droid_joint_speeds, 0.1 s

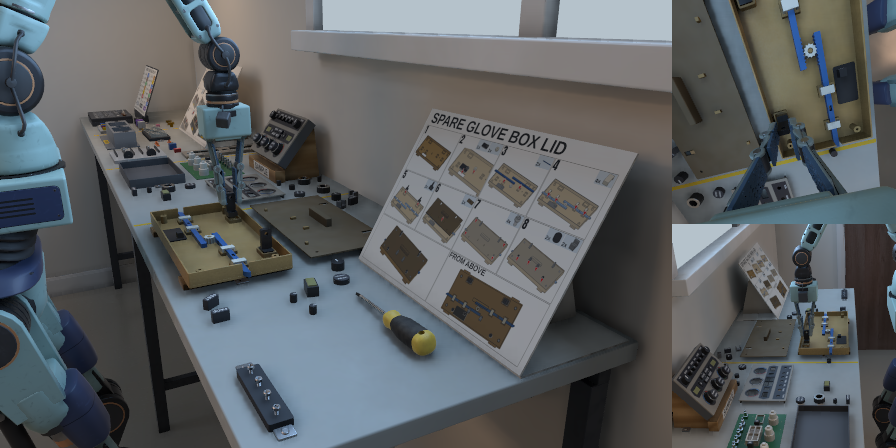R joints -16 25 -9 126 7 29 92, 407 54 76, 0 0 -100, -100 2 0, 19. Torso joints 418. Base. Camera 87 -1110 422, 41 85 -33, 90 -44 -1

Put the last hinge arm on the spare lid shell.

[0.01, 0.04, 0.01, -0.04, 0.01, 0.00, -0.01, 1.00, 0.000, 0.000, 0.000, 0.00]
